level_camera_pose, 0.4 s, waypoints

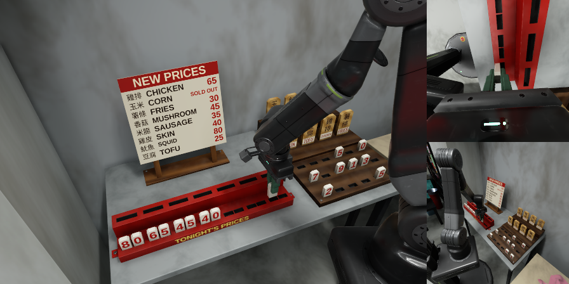R 142 612 567, 1 100 0, -33 0 94, 11. Base. Camera 685, -3 61 79, 100 5 0
R536653392501600500467500594011 B500500500

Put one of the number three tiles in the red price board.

R512656386500600499467501594000
